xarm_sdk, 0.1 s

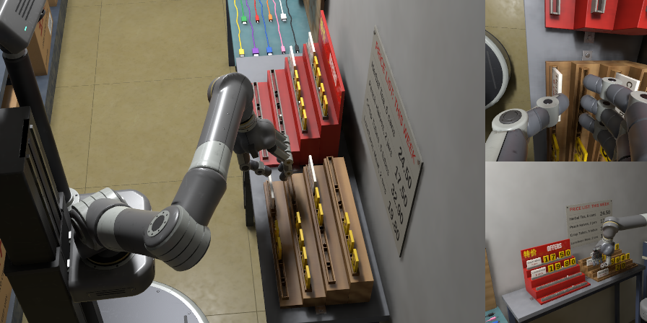R 474 112 106, 32 -1 -95, 95 -4 32, 15, tips 0 -8 174, 30 31 178, 0 30 179, -30 31 178. Camera 291 -1091 1448, 7 68 -73, 99 -12 -2
arm.set_servo_cartesian([474.4, 111.6, 106.5, 161.4, -0.4, 87.8])
arm.set_gripper_position(86)
arm.move_thumb(0.0, -8.3, 174.1)
arm.move_index(30.3, 30.7, 178.0)
arm.move_middle(0.0, 30.4, 178.6)
arm.move_ring(-30.3, 30.7, 178.0)

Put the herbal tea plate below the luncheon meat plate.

arm.set_servo_cartesian([464.8, 98.4, 80.4, 161.8, -0.2, 87.7])
arm.set_gripper_position(88)
arm.move_thumb(0.0, -8.5, 174.1)
arm.move_index(30.3, 30.9, 178.0)
arm.move_middle(0.0, 30.6, 179.3)
arm.move_ring(-30.3, 30.9, 178.0)
